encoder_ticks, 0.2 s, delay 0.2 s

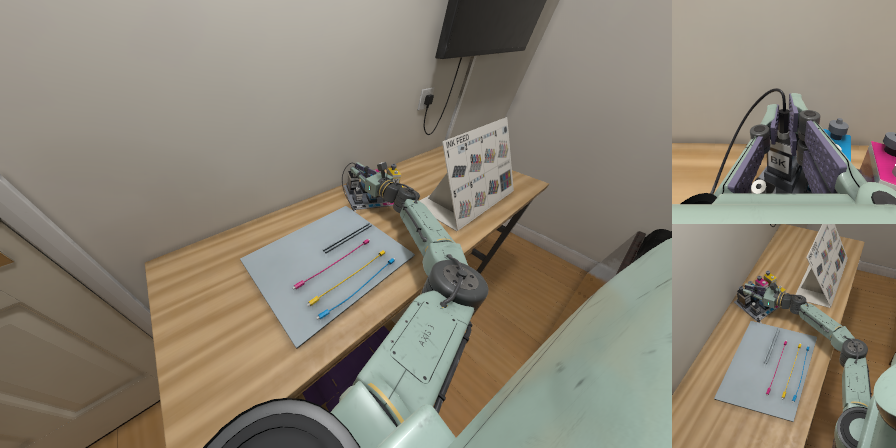R joints 82 82 -92 54 7 32 -105, 856 -526 111, 100 7 2, 7 -100 2, 11. Torso joints 588. Base. Head -32 41. Camera 228 -44 526, 64 -39 -66, -52 -85 0
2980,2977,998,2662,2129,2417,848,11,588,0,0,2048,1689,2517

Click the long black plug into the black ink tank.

2979,2973,999,2659,2128,2419,845,22,588,0,0,2048,1689,2517
